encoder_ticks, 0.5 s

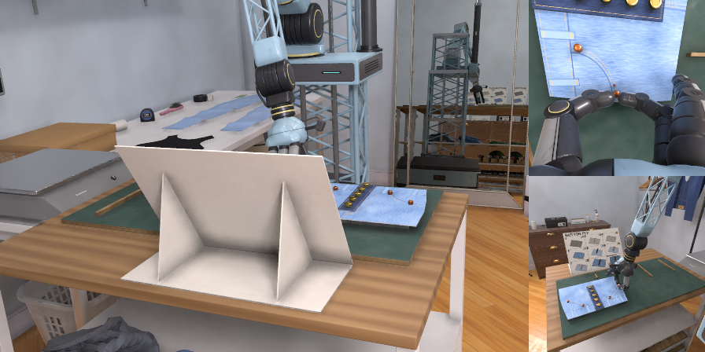R joints -2 46 17 118 3 5 10, 645 218 56, 16 25 -96, 99 -3 16, 4, tips 0 -16 159, 30 99 175, 0 12 160, -30 99 175. Torso joints 581. Base. Camera 1952 777 520, -86 -43 -29, -43 90 -7
2029,2570,2236,3392,2080,2102,2162,4,0,-16,159,30,99,175,0,12,160,-30,99,175,581,0,0,2048

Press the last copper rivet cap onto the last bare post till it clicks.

2024,2574,2235,3389,2081,2100,2163,0,0,-6,153,30,99,175,0,-1,152,-30,99,175,581,0,0,2048
